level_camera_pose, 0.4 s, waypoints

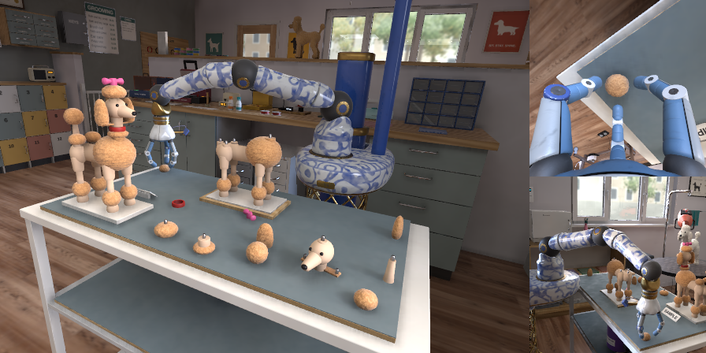R -369 339 1151, 0 100 0, 3 0 -100, 53, tips 0 -34 146, 29 17 147, -30 17 146. Base. Camera 385, 2 31 95, 100 -5 0
R408585538500600500503500400053t500500500i500500500m500500500 B500500500

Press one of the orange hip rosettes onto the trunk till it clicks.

R408589538500600500503500400040t500507500i495497499m506497500
